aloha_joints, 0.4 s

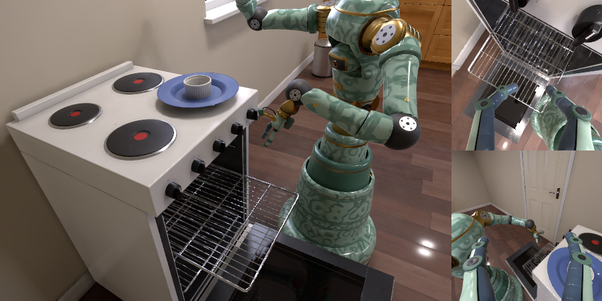R joints 85 38 -9 84 -52 99 -112, 367 -162 699, -7 97 -22, 100 8 -1, 83, tips 0 -50 96, 0 49 97. L joints 38 53 -35 119 51 -81 117, 425 190 300, 45 -16 -88, -32 -95 0, 31, tips 0 27 96, 0 -15 97. Torso joints 326. Camera 680 842 783, -17 -79 -59, -97 24 -5
[0.668, 0.929, -0.613, 2.079, 0.896, -1.418, 2.037, 0.37, 0.000, 0.027, 0.096, 0.000, -0.015, 0.097, 1.477, 0.655, -0.160, 1.471, -0.912, 1.736, -1.949, 1.00, 0.000, -0.050, 0.096, 0.000, 0.049, 0.097, 0.326]

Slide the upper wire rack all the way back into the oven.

[0.322, 1.123, -0.560, 2.055, 0.854, -1.053, 1.976, 0.08, 0.000, 0.009, 0.096, 0.000, -0.008, 0.097, 1.478, 0.655, -0.161, 1.469, -0.913, 1.736, -1.951, 1.00, 0.000, -0.049, 0.096, 0.000, 0.049, 0.097, 0.326]
